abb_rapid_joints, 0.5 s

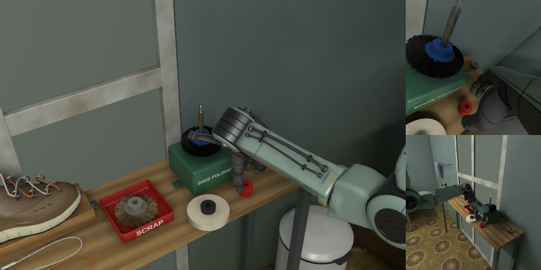R joints -10 -1 92 -36 -82 76, 519 -33 55, 0 0 -100, 45 -89 0, 57, tips 19 18 149, 31 94 150, 8 94 150, -13 48 80. Torso joints 787. Camera -111 525 827, 65 -45 -61, -58 -82 -2
MoveAbsJ [-10.5,-0.9,92.3,-35.8,-81.6,76.3], vmax, fine, tool0;
g_MoveTo 56.9;
Set_thumb [19.4,18.0,148.9];
Set_index [30.6,93.9,150.0];
Set_middle [8.4,94.0,149.6];
Set_ring [-13.5,48.3,79.5];
Set_torso [786.7];

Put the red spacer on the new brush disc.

MoveAbsJ [-10.6,-0.3,86.9,-36.3,-77.7,79.2], vmax, fine, tool0;
g_MoveTo 44.1;
Set_thumb [19.5,24.8,148.9];
Set_index [30.6,86.8,150.0];
Set_middle [8.4,86.8,149.6];
Set_ring [-13.5,48.1,79.7];
